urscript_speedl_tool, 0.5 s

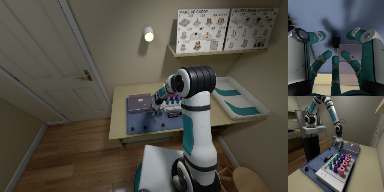R 116 792 503, -2 99 14, -72 -11 69, 45, tips 0 -49 146, 47 -15 147, 12 16 147, -14 17 147, -18 -6 146. Base. Camera 868, 0 76 65, 100 0 0

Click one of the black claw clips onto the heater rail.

speedl(in_tool([0.006, -0.004, 0.052, 0.00, 0.01, -0.03]), a=5)
rq_move(183)
set_thumb([0.000, 0.000, 0.000])
set_index([0.000, 0.000, 0.000])
set_middle([0.000, 0.000, 0.000])
set_ring([0.000, 0.000, 0.000])
set_little([0.000, 0.000, 0.000])
set_base([0.000, 0.000, 0.000])
